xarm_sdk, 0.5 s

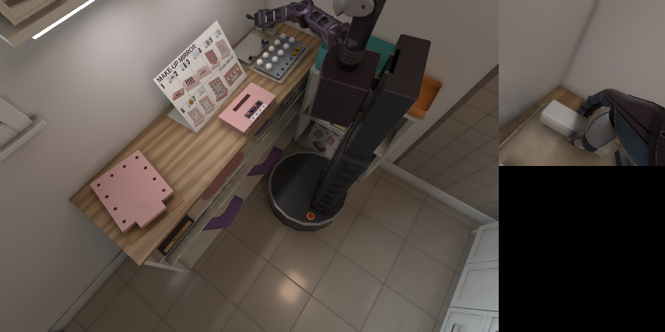R 551 -558 841, 21 -25 -95, -23 -95 20, 31, tips 13 19 104, 20 62 105, 5 62 105, -8 33 50, -18 33 45. Base. Camera 48 683 1817, 21 -38 -90, -91 -42 -4
arm.set_servo_cartesian([550.9, -558.1, 841.3, 168.2, -14.8, -10.3])
arm.set_gripper_position(327)
arm.move_thumb(12.8, 18.7, 104.4)
arm.move_index(19.8, 62.2, 105.2)
arm.move_middle(4.8, 62.4, 105.0)
arm.move_ring(-7.9, 33.3, 50.3)
arm.move_little(-17.6, 33.0, 45.2)
base.move(0.0, 0.0, 0.0)

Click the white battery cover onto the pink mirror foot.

arm.set_servo_cartesian([550.7, -558.7, 899.4, 168.3, -14.7, -10.3])
arm.set_gripper_position(177)
arm.move_thumb(13.7, 29.9, 102.3)
arm.move_index(19.0, 56.6, 104.4)
arm.move_middle(4.9, 56.9, 104.4)
arm.move_ring(-8.9, 34.5, 49.0)
arm.move_little(-17.6, 34.0, 44.2)
base.move(0.1, 0.0, 0.0)
